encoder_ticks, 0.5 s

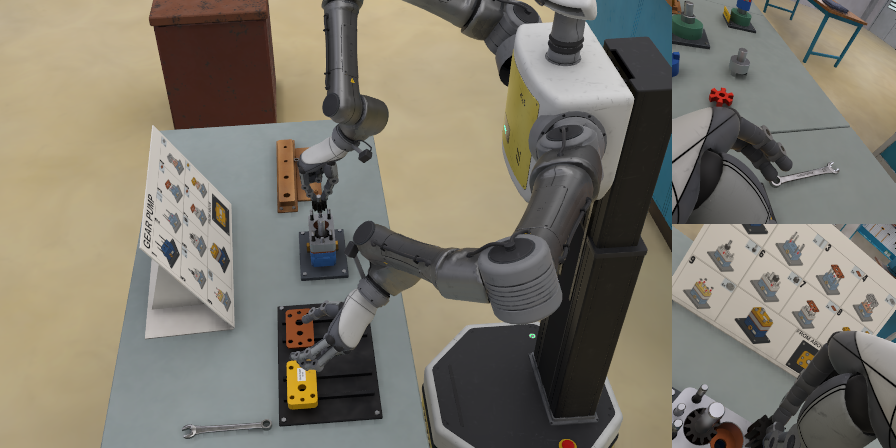R joints 113 36 -112 113 -118 61 -66, 552 -34 156, 1 -2 -100, 100 -4 1, 1, tips 16 38 134, 17 61 135, 7 49 68, -11 47 60. L joints 76 83 -93 127 -153 72 4, 596 383 157, 76 -27 -59, -18 -96 21, 67, tips 12 -9 134, 26 -93 136, 6 -92 135, -11 -44 71. Torso joints 765. Base. Camera 555 1336 1279, -2 -75 -66, -100 6 -3
3334,2458,770,3335,701,2739,1303,1,16,38,134,17,61,135,7,49,68,-11,47,60,2910,2998,986,3489,307,2872,2099,67,12,-9,134,26,-93,136,6,-92,135,-11,-44,71,765,0,0,2048

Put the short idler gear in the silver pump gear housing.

3307,2411,777,3305,682,2738,1318,0,17,48,131,19,50,132,7,49,69,-11,47,60,2911,2998,986,3490,307,2872,2099,68,11,-9,134,26,-92,135,6,-92,135,-11,-44,71,765,0,0,2048
